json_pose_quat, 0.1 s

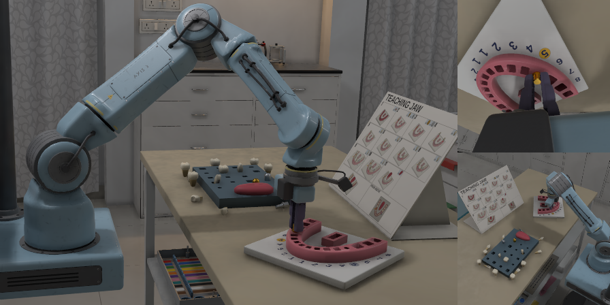R 518 -203 58, -1 0 -100, -10 100 0, 11. Base. Camera 41 -1372 494, 26 94 -23, 96 -26 3
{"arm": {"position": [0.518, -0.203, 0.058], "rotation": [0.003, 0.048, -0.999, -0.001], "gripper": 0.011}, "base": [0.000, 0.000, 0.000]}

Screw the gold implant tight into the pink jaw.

{"arm": {"position": [0.516, -0.202, 0.059], "rotation": [0.003, -0.182, -0.983, -0.001], "gripper": 0.008}}
